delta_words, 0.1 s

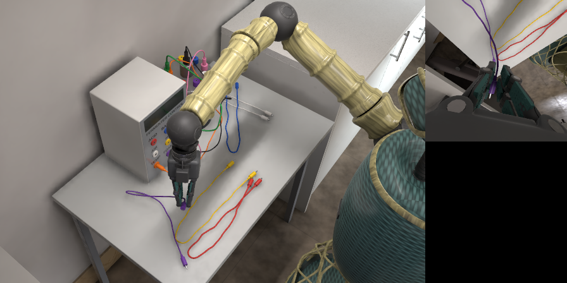R -58 1050 688, -1 98 -22, 100 0 -8, 14. Base. Camera 1283, 1 76 65, 100 -2 0

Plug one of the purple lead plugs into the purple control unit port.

R right 17 up 24 away 34 tipnear 1 cw 18 close 14 B500500500
